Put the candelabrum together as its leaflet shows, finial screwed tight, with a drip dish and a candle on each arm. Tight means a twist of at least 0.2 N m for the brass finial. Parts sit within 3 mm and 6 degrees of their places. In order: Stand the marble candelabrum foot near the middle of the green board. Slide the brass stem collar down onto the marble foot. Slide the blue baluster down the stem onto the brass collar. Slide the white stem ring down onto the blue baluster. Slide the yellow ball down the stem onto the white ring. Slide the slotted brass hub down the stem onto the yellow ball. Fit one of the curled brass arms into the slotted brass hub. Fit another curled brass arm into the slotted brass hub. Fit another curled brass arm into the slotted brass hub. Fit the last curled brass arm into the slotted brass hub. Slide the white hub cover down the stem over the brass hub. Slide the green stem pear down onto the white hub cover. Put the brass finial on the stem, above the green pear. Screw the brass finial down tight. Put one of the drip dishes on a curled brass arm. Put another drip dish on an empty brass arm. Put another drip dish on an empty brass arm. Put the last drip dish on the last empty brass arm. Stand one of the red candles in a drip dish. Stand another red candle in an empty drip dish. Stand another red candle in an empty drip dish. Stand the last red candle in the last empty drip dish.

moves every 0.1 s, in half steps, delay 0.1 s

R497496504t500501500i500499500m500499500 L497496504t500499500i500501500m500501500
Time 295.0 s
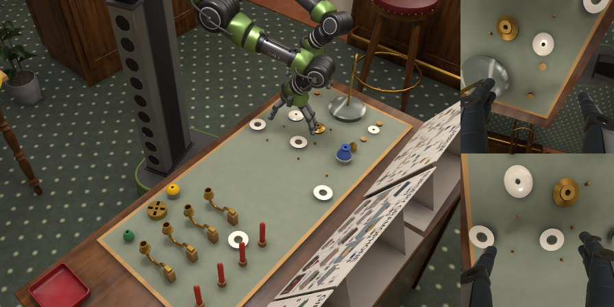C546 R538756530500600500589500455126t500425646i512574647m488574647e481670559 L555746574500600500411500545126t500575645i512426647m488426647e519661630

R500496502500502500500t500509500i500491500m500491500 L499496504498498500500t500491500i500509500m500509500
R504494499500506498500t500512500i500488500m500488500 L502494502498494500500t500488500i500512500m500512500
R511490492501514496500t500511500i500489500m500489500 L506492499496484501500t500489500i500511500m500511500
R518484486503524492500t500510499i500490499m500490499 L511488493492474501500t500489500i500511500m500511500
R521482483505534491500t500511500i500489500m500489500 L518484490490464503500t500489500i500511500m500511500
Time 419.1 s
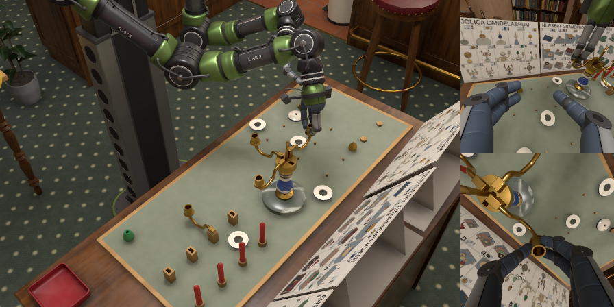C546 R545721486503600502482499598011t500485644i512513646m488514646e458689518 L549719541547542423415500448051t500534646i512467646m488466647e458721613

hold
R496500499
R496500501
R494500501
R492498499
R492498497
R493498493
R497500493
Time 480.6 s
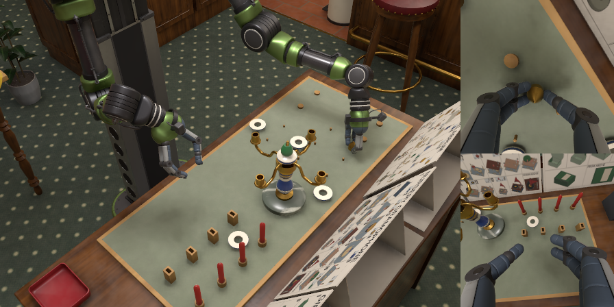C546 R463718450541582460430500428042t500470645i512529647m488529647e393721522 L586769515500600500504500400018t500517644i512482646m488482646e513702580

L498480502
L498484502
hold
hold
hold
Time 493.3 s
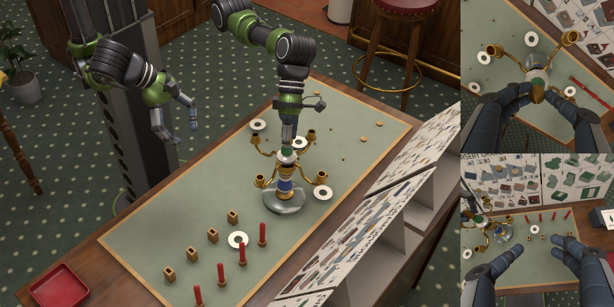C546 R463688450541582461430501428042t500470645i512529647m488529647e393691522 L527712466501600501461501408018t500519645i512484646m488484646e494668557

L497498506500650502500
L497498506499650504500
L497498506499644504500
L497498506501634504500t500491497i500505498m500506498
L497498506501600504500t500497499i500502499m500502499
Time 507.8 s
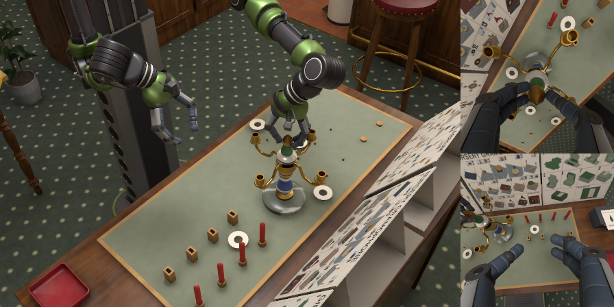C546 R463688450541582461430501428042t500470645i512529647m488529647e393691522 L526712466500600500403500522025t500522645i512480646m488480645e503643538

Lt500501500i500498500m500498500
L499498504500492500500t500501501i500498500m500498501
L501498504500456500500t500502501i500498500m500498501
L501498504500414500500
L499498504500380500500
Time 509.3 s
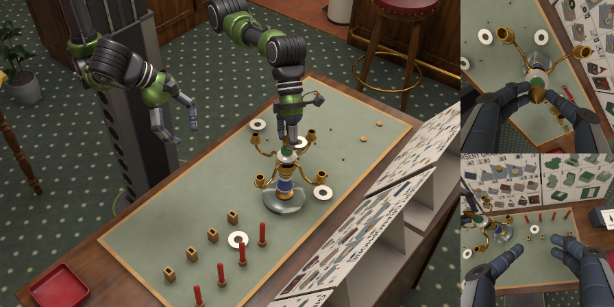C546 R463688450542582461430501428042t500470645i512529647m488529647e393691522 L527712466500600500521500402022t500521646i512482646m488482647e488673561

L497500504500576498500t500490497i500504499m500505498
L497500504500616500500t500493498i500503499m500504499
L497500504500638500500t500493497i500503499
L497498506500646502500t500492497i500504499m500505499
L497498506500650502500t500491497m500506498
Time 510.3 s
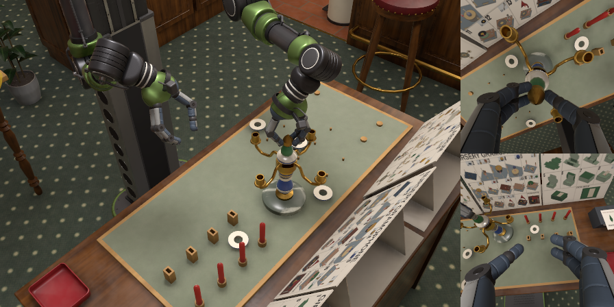C546 R463688450542582460430501428042t500470645i512529647m488529647e393691522 L526713466502600500400502496018t500518644i512483645m488483645e502651543

L497496506501554504500t500501500i500499500m500499500
L499496504502484502500t500502500i500498500m500498500
L499498504500424500500t500503500i500497500m500497500
L499498506500382500500
L497496506498364500500
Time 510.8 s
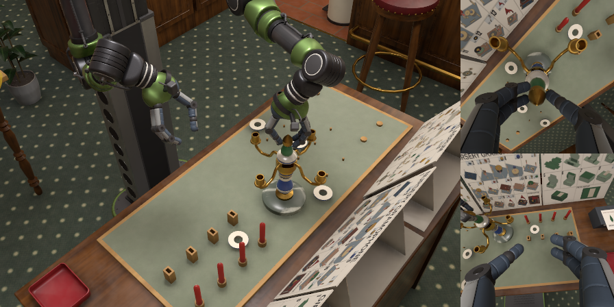C546 R463688450541582461430501428042t500470645i512529647m488529647e393691522 L527713466501600500401501485025t500522645i512480646m488480646e502653545

L497496506498356502500
L497498504498354502500
L497498504498352502500i500499500m500499500
L498498502498354502500t500497501i500502501m500503501
L500498502498356500500t500501501i500503501
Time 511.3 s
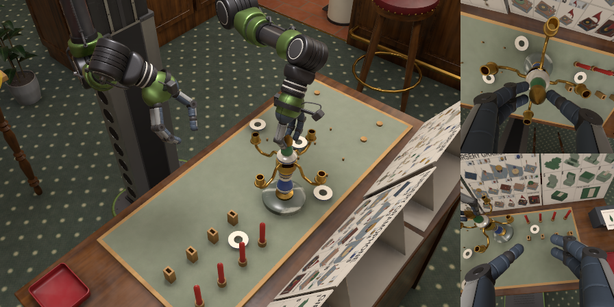C546 R463688450541582461430501428042t500470645i512529647m488529647e393691522 L527712466500600502462502407026t500522645i512479646m488479646e493669557

L500498502496366499500t500501500m500504500
L500496502496404499500t500497499i500500499m500501500
L498496502496452499500t500492498i500503499m500504499
L498498502498520500500t500487497i500506498m500507498
L497500504500576498500t500490497m500506498
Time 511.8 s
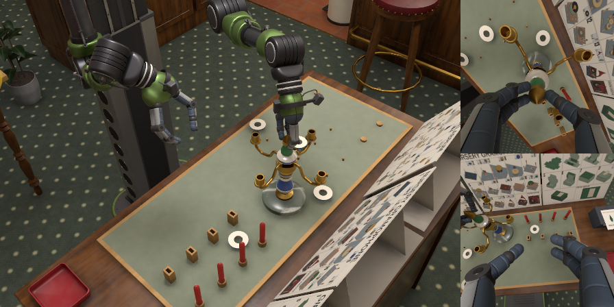C546 R463688450541582461430501428042t500470645i512529647m488529647e393691522 L527712466500600500518500402019t500520645i512483646m488483646e488673561

L497500504500618498500t500491497m500506498
L497500504500638500500t500490496i500506498m500507497
L497500504500646502500t500489496m500507497
L497500506500648502500t500488496i500507498m500508497
L497498506500650502500
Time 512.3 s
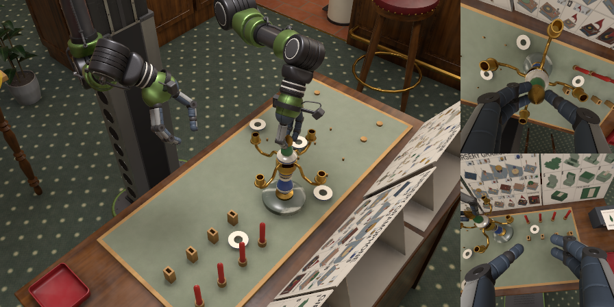C546 R463688450541582461430501428042t500470645i512529647m488529647e393691522 L527712466502600501434502425018t500519645i512483646m488484646e496666554

L497498506499650504500
L497498506499646504500
L497498506499634504500t500492497i500505498m500506498
L497498506501600504500t500497499i500502499m500502499
L497498506502560502500t500501500i500499500m500499500
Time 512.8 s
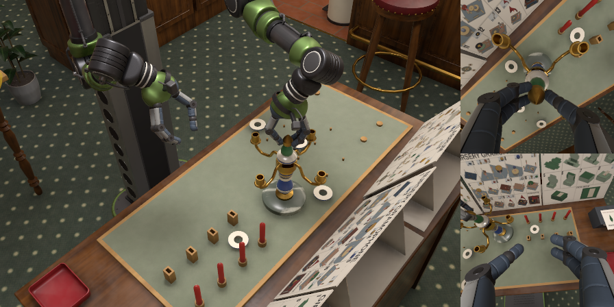C546 R463688450542582460430501428042t500470645i512529647m488529647e393691522 L526712466501600499401501510019t500519645i512483645m488483646e503647541

L497498506502528502500t500502500i500498500m500498500
Lt500503500i500497500m500497500
Li500497500m500497500
Lt500502500
Lm500498500
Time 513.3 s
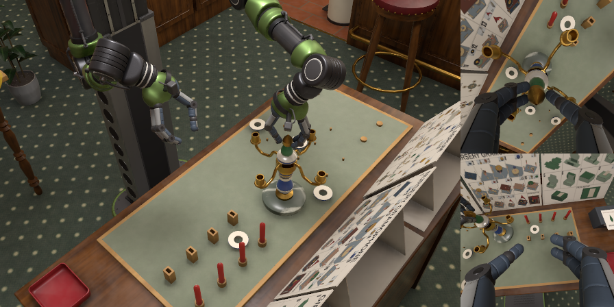C546 R463688450541582461430501428042t500470645i512529647m488529647e393691522 L526713466500600500403500522026t500522645i512479646m488479646e503642538

Lt500501500i500498500m500498500
L499498504500476500500i500498501
L499498504500434500500t500501501
L499498504500394500500
L499498506498370500500
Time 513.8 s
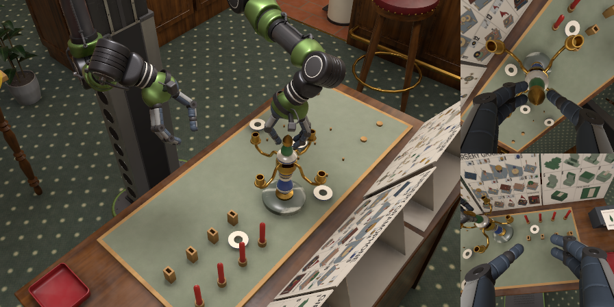C546 R463688450541582461430501428042t500470645i512529647m488529647e393691522 L527713466501600501400501494030t500524646i512477647m488478646e502650543

L497496506498358500500
L497496506498354502500
L497496504498352502500
L498498502498354502500
L500498502498354500500t500494500i500505500m500504501
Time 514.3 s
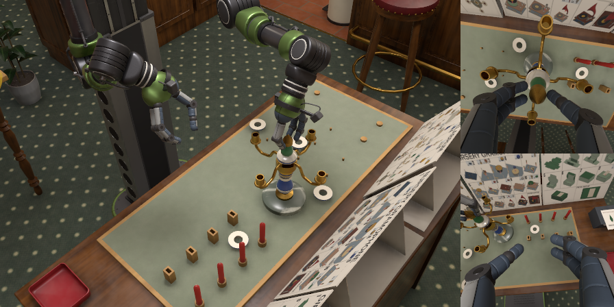C546 R463688450541582461430501428042t500470645i512529647m488529647e393691522 L527712466500600501453501412030t500524646i512477647m488478646e494668557

L500498502498358500500
L500498500496382499500t500497499i500505500m500504500
L500498500496426497500t500497498i500501499m500501499
L500498502498488498500t500493497i500503498m500503498
L497498504500552498500t500489497i500506498m500506498
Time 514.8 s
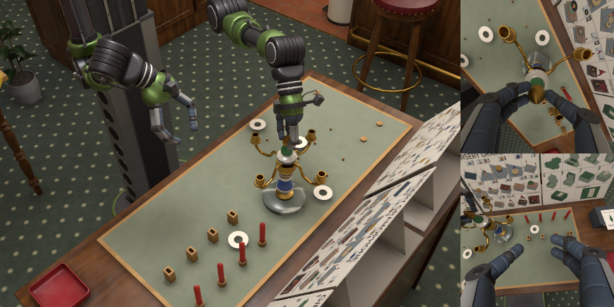C546 R463688450542582461430501428042t500470645i512529647m488529647e393691522 L527712466500600500521500402021t500520645i512482646m488482646e488673561

L497498506500600500500t500487495i500508497m500508497
L497498506500628500500t500488496m500507498
L497498506500642500500t500488496i500508498m500507498
L497498506498648502500i500507498
L497498506500650502500
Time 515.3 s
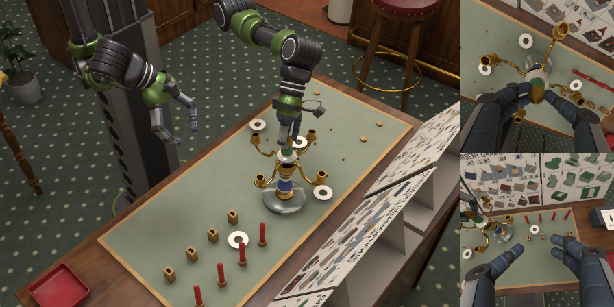C546 R463688450541582461430501428042t500470645i512529647m488529647e393691522 L527712466502600501443502418018t500518645i512483646m488483646e495667556

L497498506499650504500
L497498506499648504500
L499498506499644504500
L497498506501618504500t500494498i500504499m500504499
L497496506502580502500t500499500i500500501m500500501
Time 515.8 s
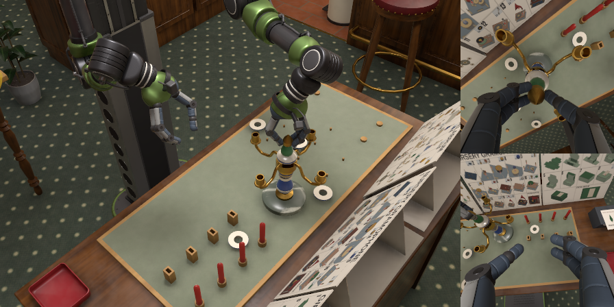C546 R462688450542582460430501428042t500470645i512529647m488529647e393691522 L526713466501600499400501504018t500518645i512483646m488483646e502648542

L497498506502520502500t500501500i500498500m500498500
L499498506500454502500t500503500i500497500m500497500
L499498506500400502500i500497499m500497499
L499496506500370500500t500502500
L497496506498358502500
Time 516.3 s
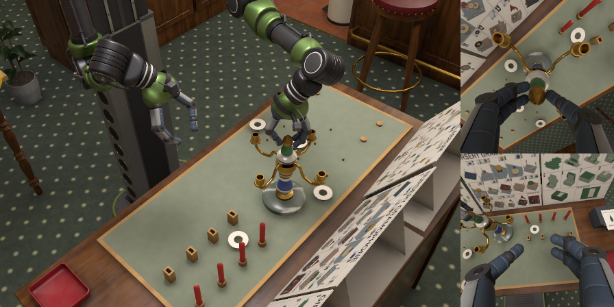C546 R463688450541582461430501428042t500470645i512529647m488529647e393691522 L527713466501600501403501475025t500522645i512480646m488480646e501655546

L497496504498354502500i500499500
L497498504498354502500
L498498502498354502500
L498498502498354500500t500496500i500502501m500502501
L498498502498356500500t500501500
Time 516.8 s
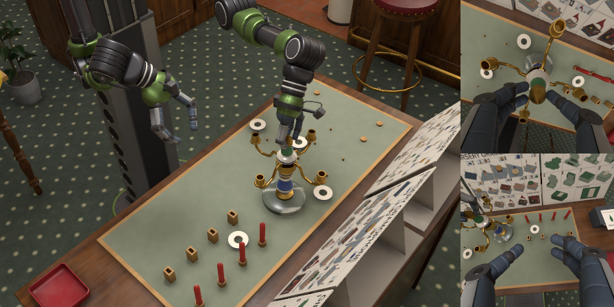C546 R463688450541582461430501428042t500470645i512529647m488529647e393691522 L527713466500600501472501404026t500522645i512479646m488479646e492670558

L500498502496382499500t500501500i500503501m500503501
L500498502496426499500t500499500i500499500m500499500
L500498502498488498500t500495499i500501499m500501499
L498500502500552498500t500490497i500505498m500505498
L498498502500600498500t500487495i500509497m500509497
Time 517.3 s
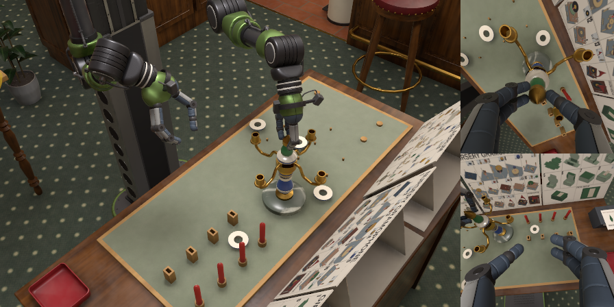C546 R463688450541582461430501428042t500470645i512529647m488529647e393691522 L527712466500600500513500401021t500520645i512482646m488482646e488673560

L497498504500628500500t500488496
L497498506500642502500
L497498506500648502500
L497498506499650504500
L497498506499650504500
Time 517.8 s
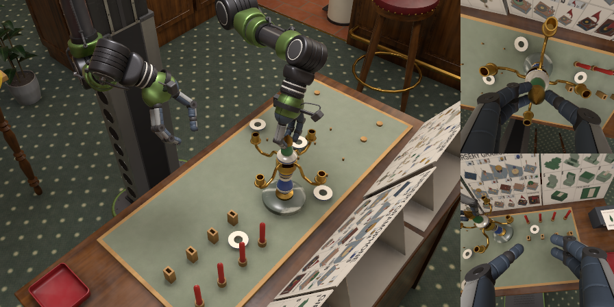C546 R463688450541582461430501428042t500470645i512529647m488529647e393691522 L527713466502600501427502432018t500519644i512484645m488483645e497664553

L497498506499648504500
L497498506499644504500
L497496506499618504500t500495498i500503499m500503499
L497496508501580504500t500499500i500500501m500500501
L497496506502542502500t500501500i500498500m500499500
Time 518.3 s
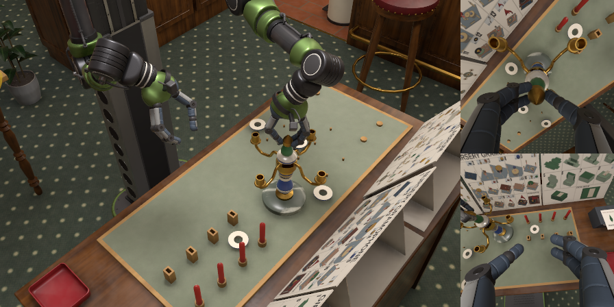C546 R463688450542582460430501428042t500470645i512529647m488529647e393691522 L526713466501600500401501515020t500519644i512483645m488483645e503645540

Lt500502500i500498500m500498500
Lt500502500
L497496506500502500500i500499500
Lm500499500
L497498506
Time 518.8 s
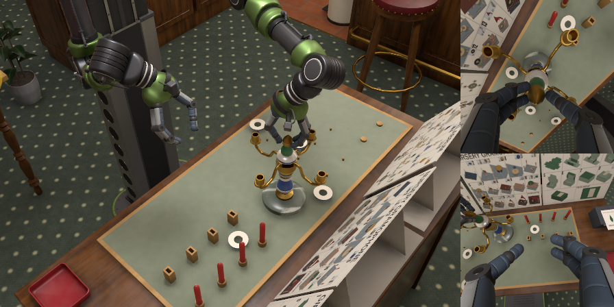C546 R463688450541582461430501428042t500470645i512529647m488529647e393691522 L526713466500600500403500522024t500522645i512481646m488480646e503642538

L499498506500494500500
L499498504500456500500
L499498504498414500500
L499498504498378500500i500499500m500499500
L499498506498362502500t500502501i500497501m500498501
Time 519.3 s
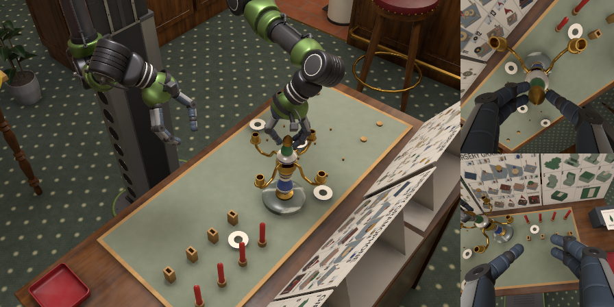C546 R463688450541582461430501428042t500470645i512529647m488529647e393691522 L527713466501600500401501485025t500522645i512480646m488480646e501653544

L497496506498356502500
L497498506498354502500m500499500
L497498504498352502500m500499500
L498498502498352502500t500496500i500504500m500504500
L498498500498356500500t500495500i500505500
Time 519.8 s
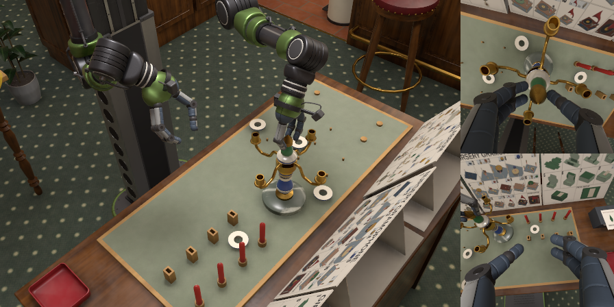C546 R463688450541582461430501428042t500470645i512529647m488529647e393691522 L527713466500600501462501407028t500523646i512478647m488479646e493669558

L498498500496366499500t500499500i500505500m500504500
L500498500496404499500t500498499i500501500m500500499
L500498502496454499500t500494498i500502499m500502499
L499498504498520500500t500489496i500505497m500505498
L497498504500576498500i500506497m500506498
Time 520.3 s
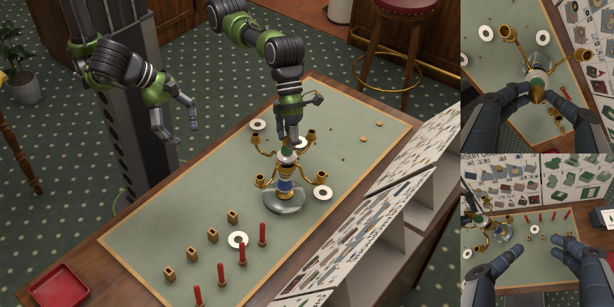C546 R463688450541582461430501428042t500470645i512529647m488529647e393691522 L527713466500600500518500402020t500520645i512483646m488483646e488673561

L497498506500616498500t500490496
L497498506500638500500t500490496i500506498m500506498
L497498506500646502500
L497498506500650502500
L497498506498650502500
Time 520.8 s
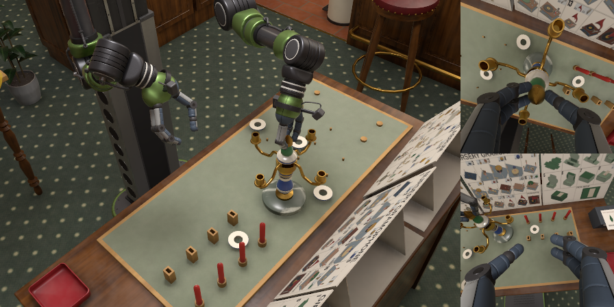C546 R463688450541582461430501428042t500470645i512529647m488529647e393691522 L527713466501600501435502424018t500519644i512483645m488484645e496666555

L497496506499650504500
L497496506499646504500
L497496506501636504500t500493498i500505499m500504499
L497496506499600504500t500497500i500502500m500501500
L497496506501554504500t500501500i500499500m500499500
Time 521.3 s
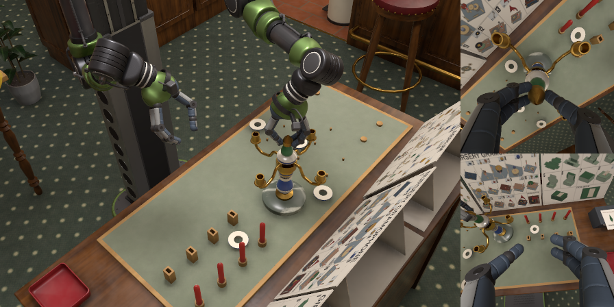C546 R463688450542582460430501428042t500470645i512529647m488529647e393691522 L526713466501600500401501510019t500519644i512483646m488483645e503647540

L497498506500486502500t500502500i500498500m500498500
L497498504500426500500i500498500m500498500
L497498506500382500500
L497496506500362502500
L497496506498356502500
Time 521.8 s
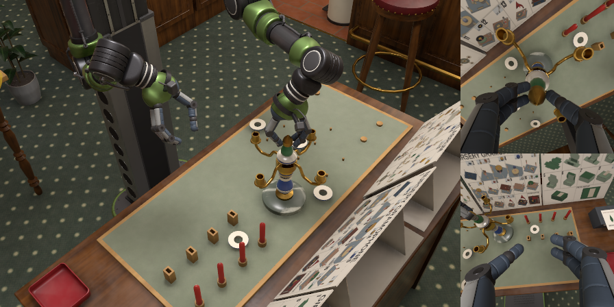C546 R463688450541582461430501428042t500470645i512529647m488529647e393691522 L527713466501600501406501466024t500522645i512481646m488481645e500657548

L499496504498354502500
L499498504498354502500
L500498502498354502500t500502501i500502501m500502501
L498498502498356500500i500503501
L498496502496364499500t500500501i500499500m500498500
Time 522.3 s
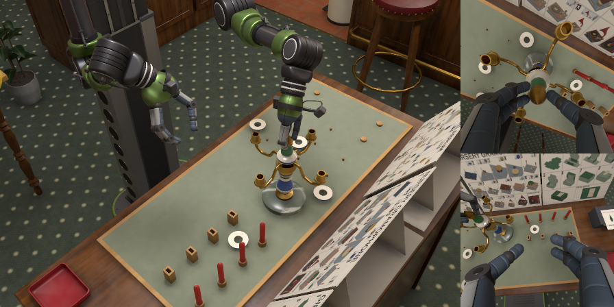C546 R463688450541582461430501428042t500470645i512529647m488529647e393691522 L527713466500600502481502402025t500523645i512482647m488482646e491671559

L500496500496402497500t500494498i500503499m500502499
L498498500496454497500t500488497i500506498m500506498
L498500502500522498500t500486495i500509497m500509497
L497500504500578500500t500489496m500508498
L497500506500616500500t500489496i500509497m500508498
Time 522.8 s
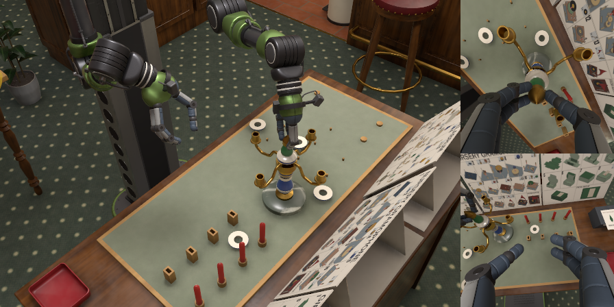C546 R463688450541582461430501428042t500470645i512529647m488529647e393691522 L527713466500600501506501400018t500519644i512484646m488484645e489673560

L497500506500636500500
L497498506500646502500
L497498506500648502500i500508498
L497500506499650504500
L497500506499648504500
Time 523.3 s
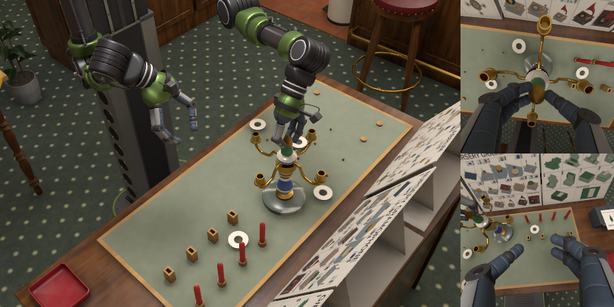C546 R463688450541582461430501428042t500470645i512529647m488529647e393691522 L527713466502600501420502440018t500519644i512484646m488484646e498663552

L497500506499644504500
L497498506499634504500t500492497i500506498m500505498
L495498505500598502500t500497499i500502499m500502499
L495498505502560502500t500501500i500499500m500499500
Lt500502500i500498500m500498500
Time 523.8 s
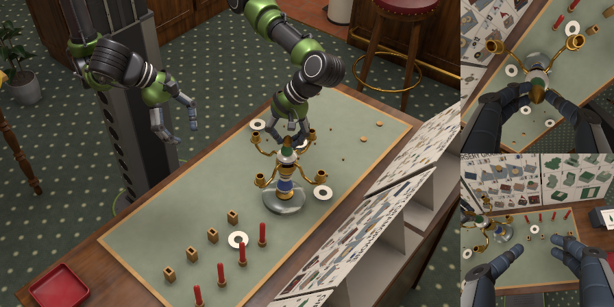C546 R463688450541582461430501428042t500470645i512529647m488529647e393691522 L526713466500600500402500518020t500520644i512483646m488483646e503644539

L497498506t500503500i500497500m500497500
hold
Lt500501500
Lt500499500
Lt500499500
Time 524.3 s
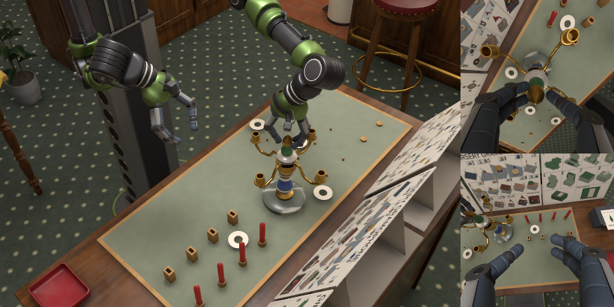C546 R463688450542582461430501428042t500470645i512529647m488529647e393691522 L526713466500600500403500522025t500522644i512480646m488480646e503642538

L499498504498476500500
L499498504498434500500
L499498504500394500500
L499496506500370500500t500501500i500498500m500498500
L499496506498358502500t500502501m500498501
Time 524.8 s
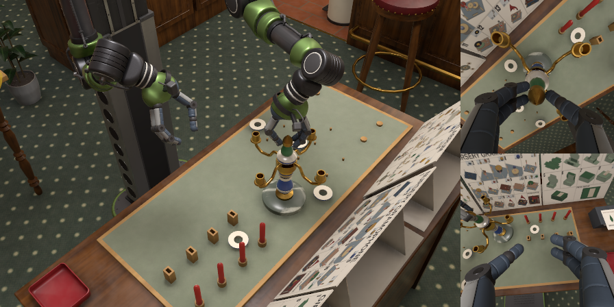C546 R463688450541582461430501428042t500470645i512529647m488529647e393691522 L527713466501600501403501475025t500522644i512479646m488480646e501655546

L497498506498354502500
L497498504498352502500
L498498502498352502500i500499500m500499500
L498498500498354500500t500496500i500504500m500505500
L498498502498358500500
